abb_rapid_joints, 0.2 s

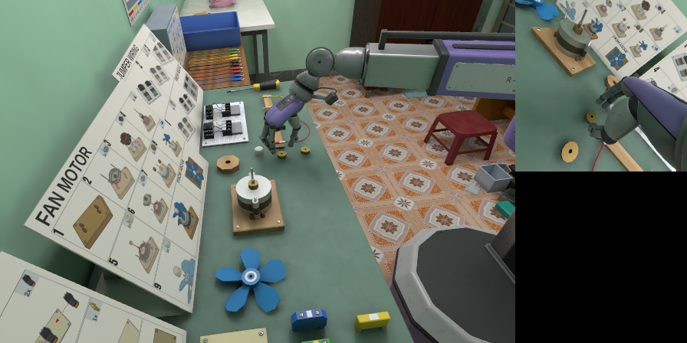R joints 19 91 122 23 -61 -40, 725 -148 43, 1 0 -100, 96 27 1, 39, tips 15 21 122, 24 75 123, 6 75 123, -9 31 78, -19 32 70. Torso joints 532. Base. Camera 816 528 538, -2 -76 -65, -99 9 -7
MoveAbsJ [18.7,91.1,122.1,23.0,-60.8,-40.0], vmax, fine, tool0;
g_MoveTo 38.9;
Set_thumb [15.3,21.0,121.9];
Set_index [23.5,74.8,123.1];
Set_middle [6.2,74.9,122.8];
Set_ring [-8.9,31.5,78.0];
Set_little [-18.5,32.1,70.2];
Set_torso [532.1];
Set_base [0.0,0.0,0.0];

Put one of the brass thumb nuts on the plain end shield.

MoveAbsJ [18.6,90.4,121.3,22.9,-60.1,-40.1], vmax, fine, tool0;
g_MoveTo 40.0;
Set_thumb [15.3,20.1,122.1];
Set_index [23.5,75.4,123.1];
Set_middle [6.2,75.6,123.0];
Set_ring [-8.9,31.4,77.3];
Set_little [-18.2,32.4,71.1];
